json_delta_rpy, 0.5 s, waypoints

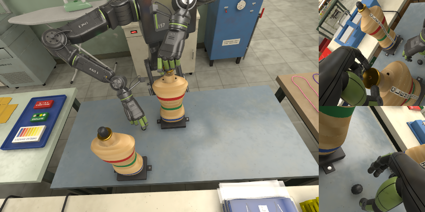R 418 -278 75, -1 -1 -100, 96 28 -1, 54, tips 14 12 124, 24 81 125, 6 81 126, -10 40 66, -22 39 59. L 425 -116 350, 1 0 -100, -72 70 -1, 22, tips 17 -22 107, 17 -72 108, 6 -45 63, -10 -43 56, -22 -42 51. Base. Camera 881 -232 738, -62 8 -78, 27 96 -11

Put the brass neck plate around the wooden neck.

{"right": {"position": {"x": 0.3, "y": -0.3, "z": -0.3}, "grip": 0.57, "thumb": {"thumb_x": 0.1, "thumb_y": 0.0, "thumb_z": 0.1}, "index": {"index_x": 0.0, "index_y": 0.4, "index_z": 0.0}, "middle": {"middle_x": -0.5, "middle_y": 0.3, "middle_z": 0.0}, "ring": {"ring_x": -0.1, "ring_y": 0.5, "ring_z": -0.8}, "little": {"little_x": 0.2, "little_y": 0.6, "little_z": 0.1}}, "left": {"position": {"x": -0.5, "y": 0.1, "z": -5.5}, "rotation": {"roll": 0.3, "pitch": 0.9, "yaw": 0.2}, "grip": 0.06, "thumb": {"thumb_x": 1.0, "thumb_y": -9.0, "thumb_z": -3.0}, "index": {"index_x": 1.1, "index_y": 8.9, "index_z": -2.6}, "middle": {"middle_x": 0.0, "middle_y": 0.3, "middle_z": 0.6}, "ring": {"ring_x": -0.1, "ring_y": -0.3, "ring_z": -0.3}, "little": {"little_x": 0.5, "little_y": 0.5, "little_z": 0.5}}, "base": {"forward": 0.1, "left": -0.6, "turn_left": 0.0}}
